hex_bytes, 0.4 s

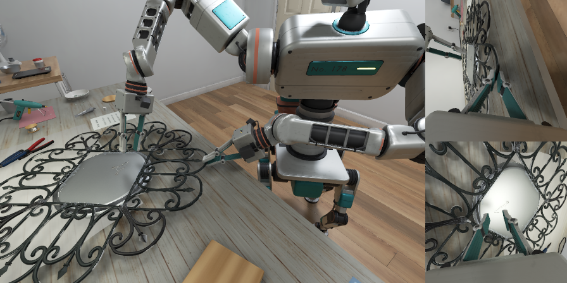R -300 392 560, -27 91 -30, -61 -40 -68, 36. L -40 450 534, -86 50 12, 49 87 -9, 7. Camera 479, -4 57 82, 100 6 0

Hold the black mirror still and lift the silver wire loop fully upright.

7DE8009028007FC80ABF6801800800800800800FF2
